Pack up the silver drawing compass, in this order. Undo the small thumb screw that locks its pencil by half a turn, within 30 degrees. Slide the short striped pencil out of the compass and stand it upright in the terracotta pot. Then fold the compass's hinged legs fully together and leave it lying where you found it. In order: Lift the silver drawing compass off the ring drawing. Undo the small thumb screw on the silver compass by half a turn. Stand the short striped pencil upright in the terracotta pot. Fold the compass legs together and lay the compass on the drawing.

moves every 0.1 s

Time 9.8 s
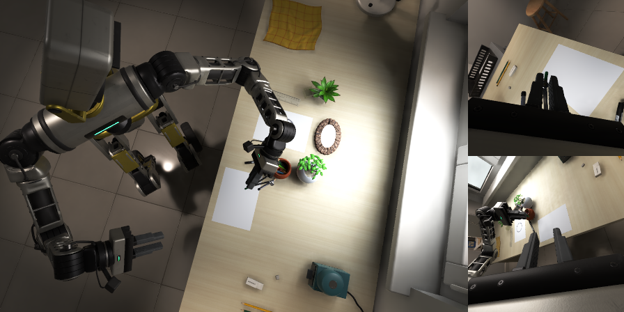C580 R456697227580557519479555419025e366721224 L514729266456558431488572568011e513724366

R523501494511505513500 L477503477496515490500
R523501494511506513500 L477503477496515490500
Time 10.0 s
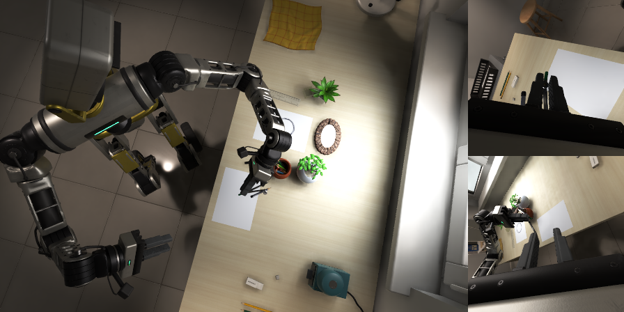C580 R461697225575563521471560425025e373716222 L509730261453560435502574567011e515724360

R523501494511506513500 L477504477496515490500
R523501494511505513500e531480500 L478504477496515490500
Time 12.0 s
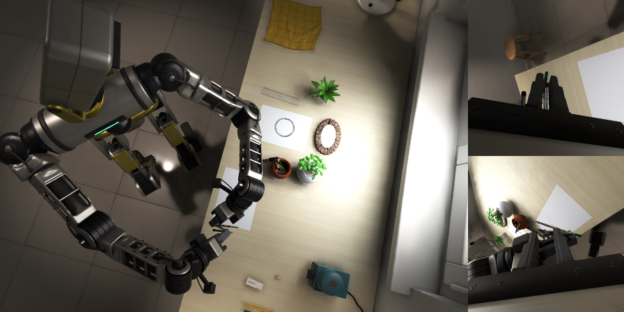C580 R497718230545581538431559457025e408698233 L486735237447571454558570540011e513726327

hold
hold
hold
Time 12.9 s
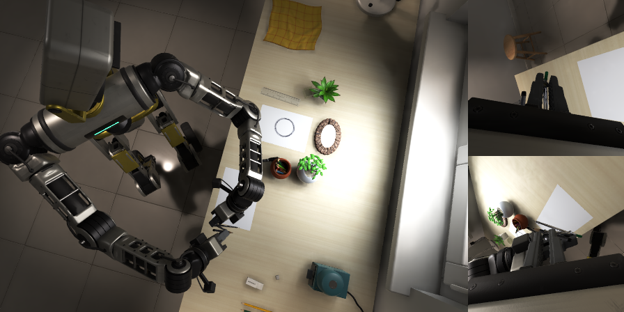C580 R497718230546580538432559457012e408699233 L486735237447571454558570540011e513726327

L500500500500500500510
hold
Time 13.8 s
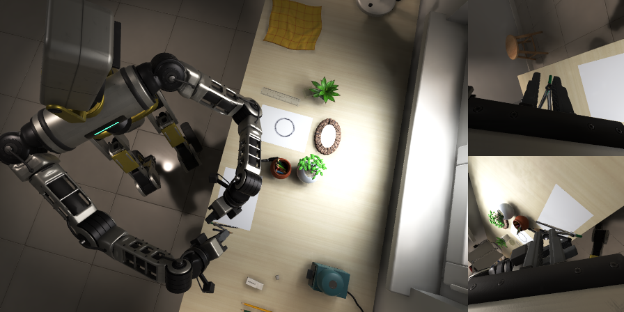C580 R497718230546581537427558464012e408699233 L484729240447570451558571540021e514726329

R500500500515526512500 L500480506493494500500
R500500500518531514500e503503503 L508487509491492501500
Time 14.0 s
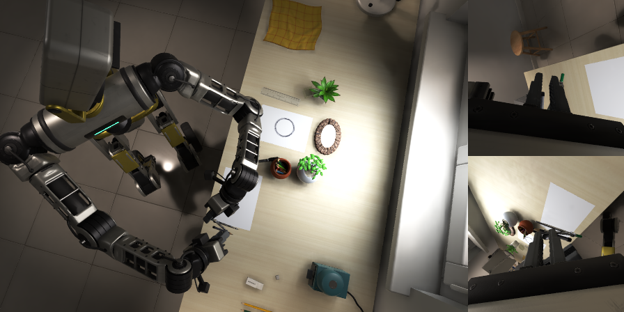C580 R497718230545581538417554485012e408699233 L483724241450567446556573539014e515725332

R500500500518532515500 L510489508491491501500
R500500500518532515500 L510490506493491501500e499506520
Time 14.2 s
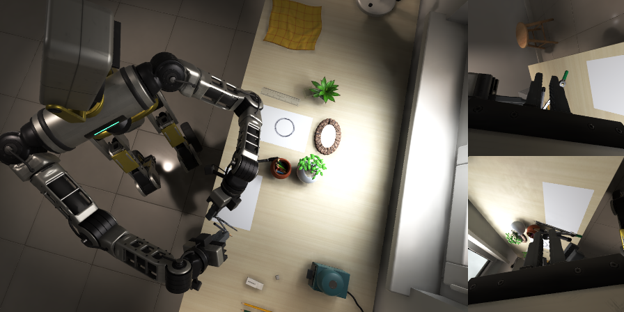C580 R497718230545581538411544513012e409700234 L486722243454563438553576537014e515726337

R500500500518532515500 L511491504493490502500
R500500500517529513500 L509492503494491502500
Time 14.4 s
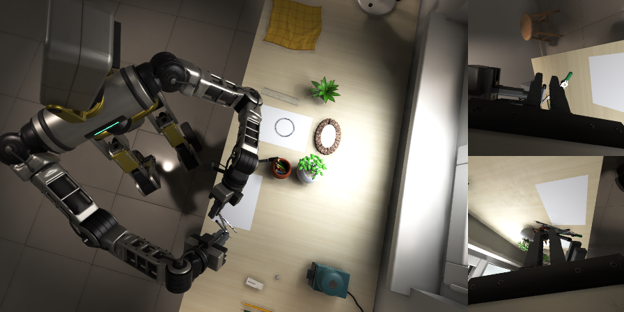C580 R497718230545581538413530540012e409700234 L488720244458559431549579537014e514728341

R500499500513523510500 L507494502496492501500
R500500500508515507500 L505496501498495501500
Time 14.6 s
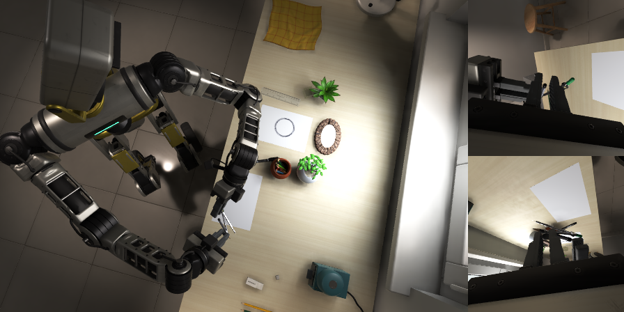C580 R497718230546581538420518558012e409700235 L489718244462556427546580537014e514728344

R500500500504507503500 L502499501499498500500
hold
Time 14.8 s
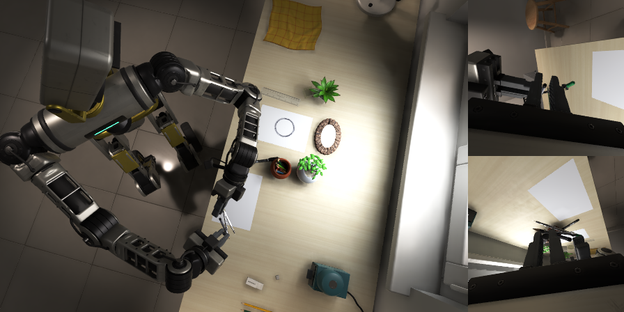C580 R497718230546581537423514563012e409701235 L490718244463556426545581538014e514728345

L500500500
hold
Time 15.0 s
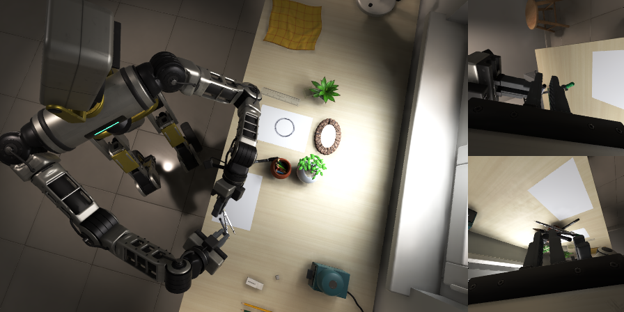C580 R497718230546581538424514563012e409701235 L490718244463556426546581538014e514728345

R500501500 L501501498
L502502494500500499500
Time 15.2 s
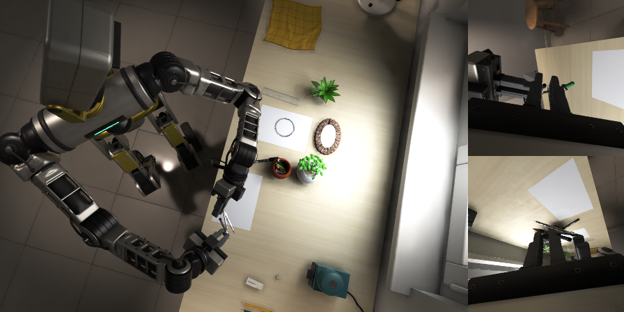C580 R497718230546581538424514563012e409701235 L490718244463556426546581538014e514728344

L503503492
L504502491
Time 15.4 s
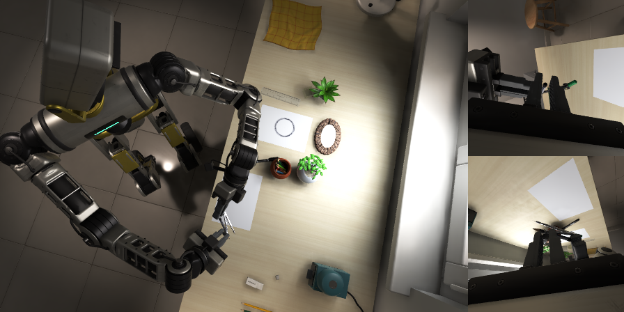C580 R497718230546581538424514563012e409701235 L491719242463556426546580538014e514728343

L503501493
L502501497
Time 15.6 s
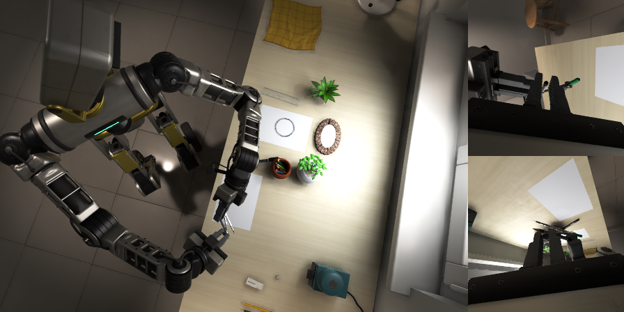C580 R497718230546581537424514563012e409701235 L492719241463556426546580538014e514728342

hold
hold
L500500500500500500486
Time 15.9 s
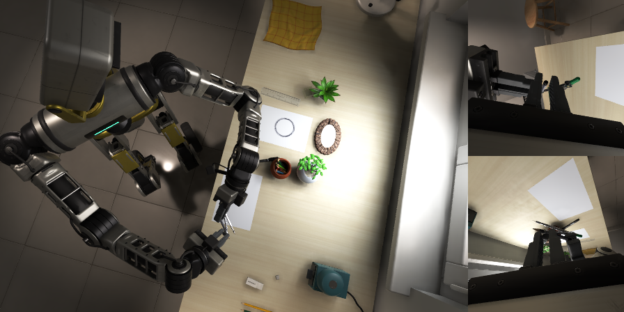C580 R497718230546581538424514563012e409701235 L492719241463556426546580538014e514728342

hold
hold
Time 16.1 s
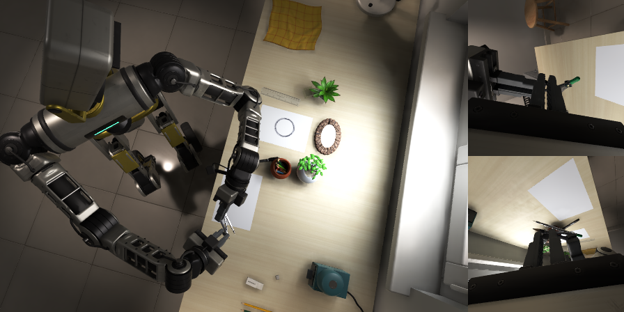C580 R497718230546581538424514563012e409701235 L492719241463556426546580538005e514728342

hold
hold
hold
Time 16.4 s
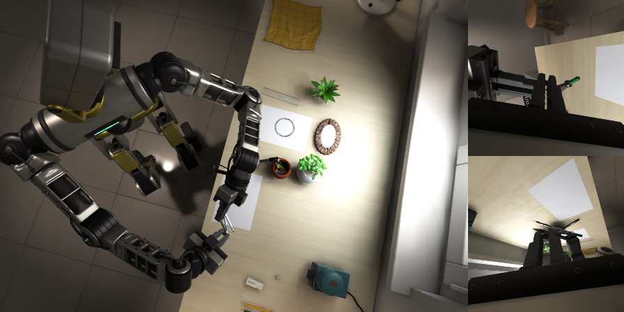C580 R497718230546581538424514563012e409701235 L492719241463556426546580538005e514728342

R500500500495490496500
R500500500488479491500
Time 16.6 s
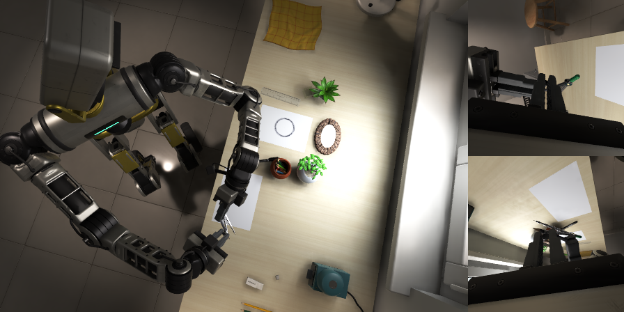C580 R497718230545581538418521554012e409700235 L492719241463556426546580538005e514728342

R500499500482469486500
R500499500478462482500
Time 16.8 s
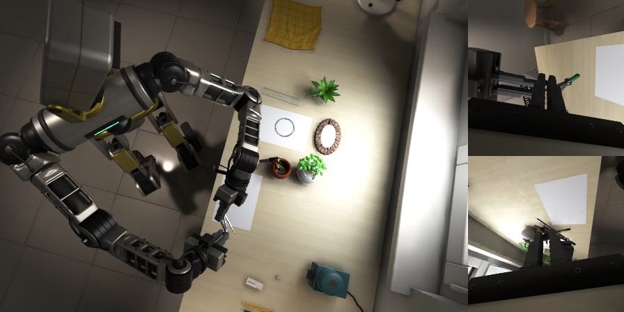C580 R497718230545581537411537527012e409700234 L492719241463556426546580538005e514728342

R500500500477458480500
R500500500476458480500e501500499
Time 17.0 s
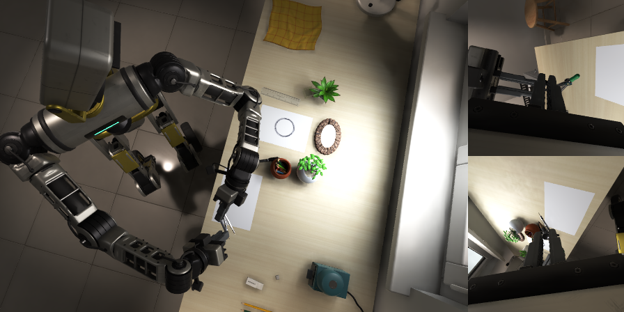C580 R497718230546581538415552491012e408699233 L492719241463556426546580538005e514728342

R500500500476458481500
R500500501476458481500
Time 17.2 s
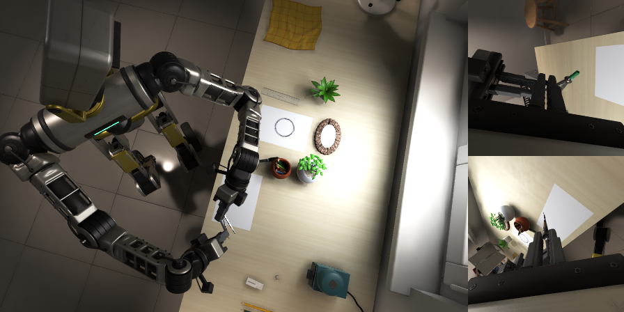C580 R497718230545581538432559457012e408699233 L492719241463556426546580538005e514728342

R500500500476458480500
R500500500476457480500
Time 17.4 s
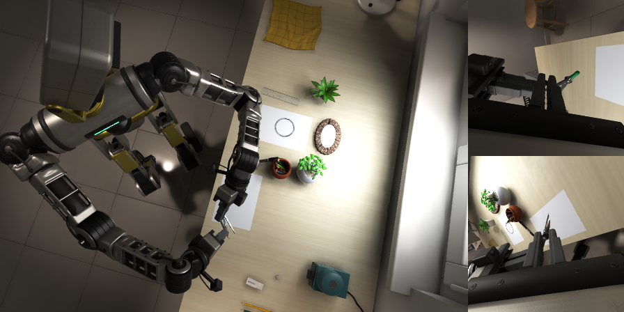C580 R497718230546581538459557428012e408699233 L492719241463556426546580538005e514728342

R500500500476457481500
R500500500476458481500
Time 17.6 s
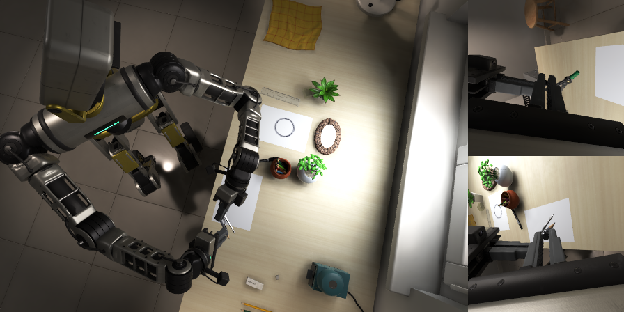C580 R497718230545581538493545411012e408698232 L492719241463556426546580538005e514728342

R500500500476458480500
R500500500476458480500
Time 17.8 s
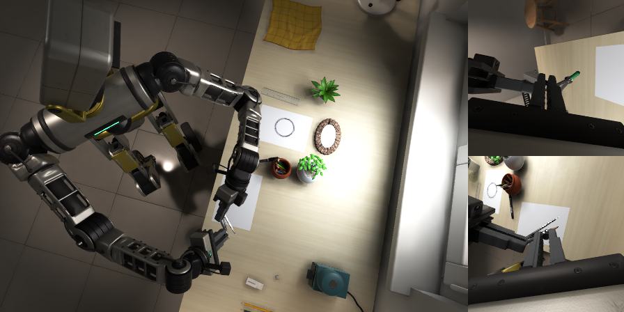C580 R497718230546581538528527408012e407698232 L492719241463556426546580538005e514728342

R500500500476457480500
R500500500476459481500e502500500
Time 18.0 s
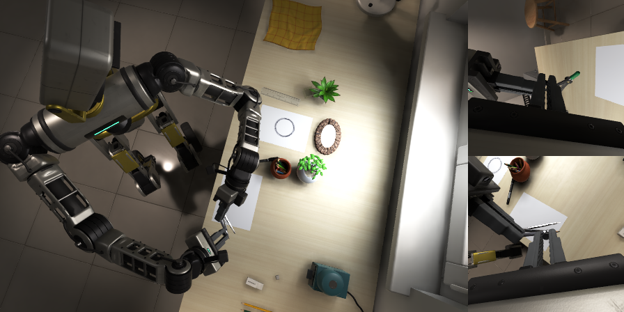C580 R497718230546581538558505419012e407697231 L492719241463556426546580538005e514728342

R500500500480466484500
R500500500486474488500
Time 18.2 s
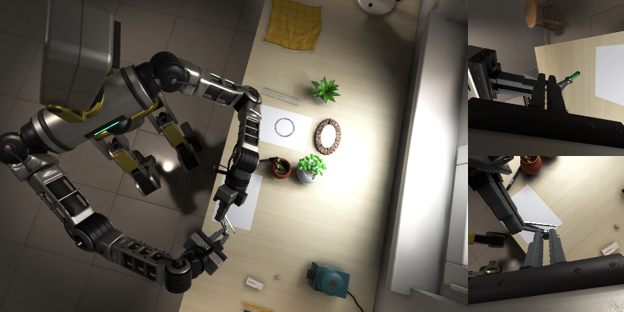C580 R497718230546581538575487435012e407697231 L492719241463556426546580538005e514728342

R500500500492486494500
hold
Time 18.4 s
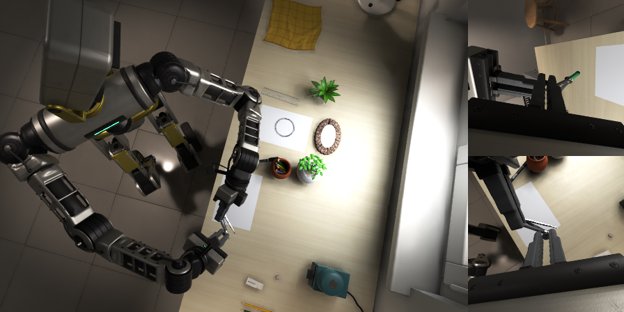C580 R497718230545581537580482442012e407697231 L492719241463556426546580538005e514728342

hold
R500500500500500500500
L499500502
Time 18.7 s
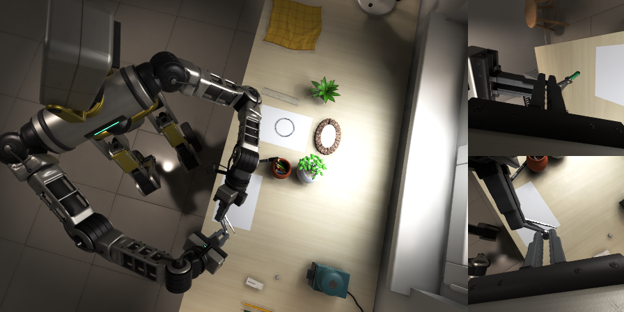C580 R497718230545581537580482442012e407697231 L492719241463556426546580538005e514728342

L496498509
L492496517
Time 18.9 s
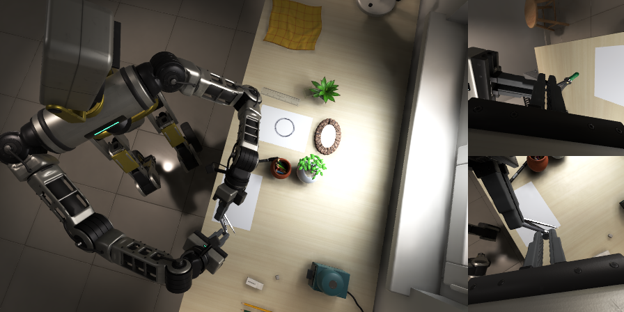C580 R497718230545581538580482442012e407697231 L491719242464556425546580537005e514728343

L491495521
L493494522e501499518
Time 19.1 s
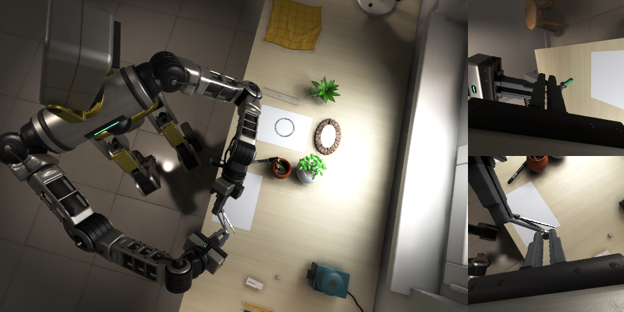C580 R497718230545581537580482442012e407697231 L489718247464556425546580538005e514727347

L501489525501500501500e502496520
L510486526501498502500
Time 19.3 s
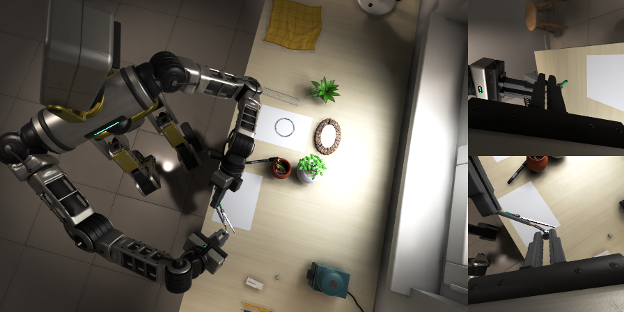C580 R497718230545581537580482442012e407697231 L489715252463556426546580538005e515727351

L516488522502494507500
L519494517503490512500
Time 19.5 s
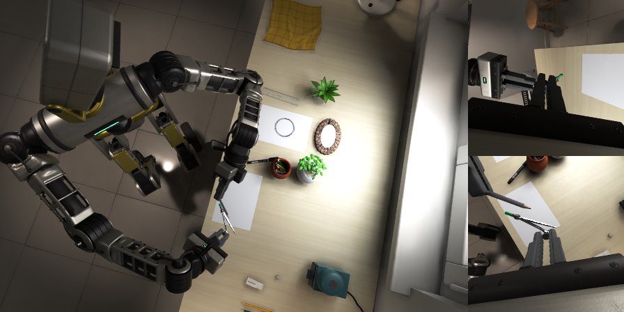C580 R497718230545581537580482442012e407697231 L492713257464555425541582541005e515725357

L519498513503488514500
L518501510504488514500
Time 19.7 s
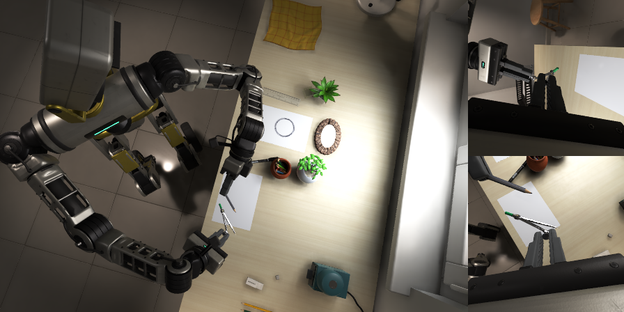C580 R497718230545581537580482442012e407697231 L496712260465553423528585546005e514725361

L517502508504488514500
L517503507504488514500
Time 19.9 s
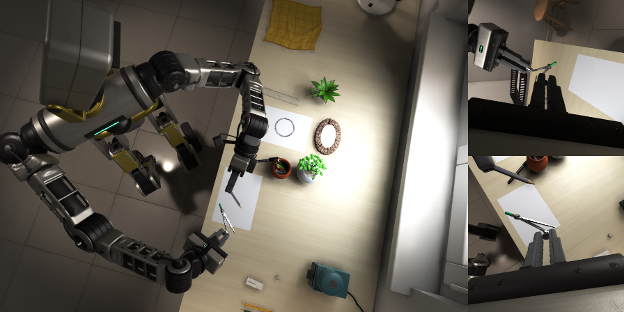C580 R497718230545581537580482442012e407697231 L500712262467552421514585550005e512726364

L517503507503488514500
L517503507503488513500
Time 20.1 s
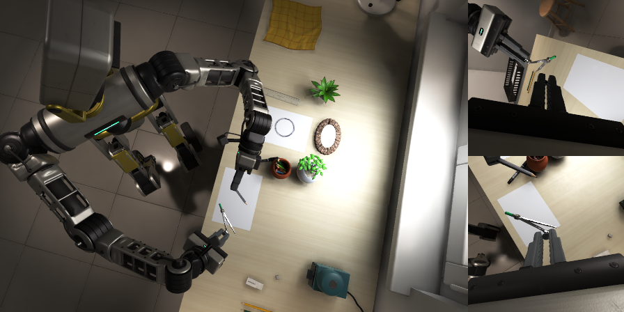C580 R497718230545581537580482442012e407697231 L504713264468550419500585553005e511727366

L517503508504488513500
L517503508504488514500
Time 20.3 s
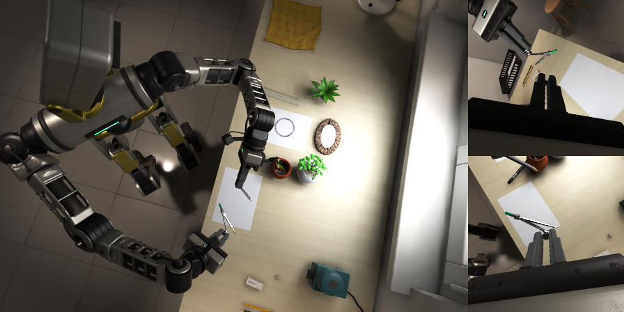C580 R497718230545581537580482442012e407697231 L508714266471549418487583554005e509728368

L517503507504488514500
L517503507503488514500
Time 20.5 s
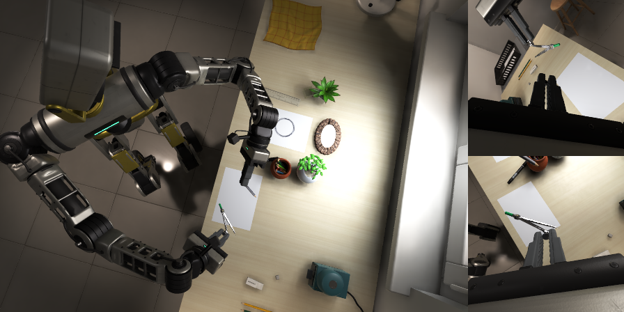C580 R497718230545581537580482442012e407697231 L511714267473548417473579555005e508728370

L517503508503488514500e493506504
L518503509504488513500e494505503
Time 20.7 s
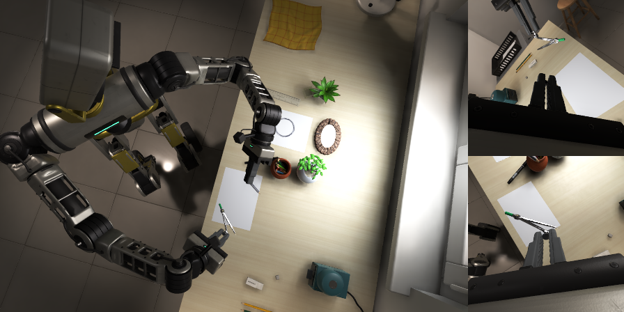C580 R497718230545581537580482442012e407697231 L515715269475547415459574553005e506730371

L518503508504488513500e496502504
L518503508504488514500
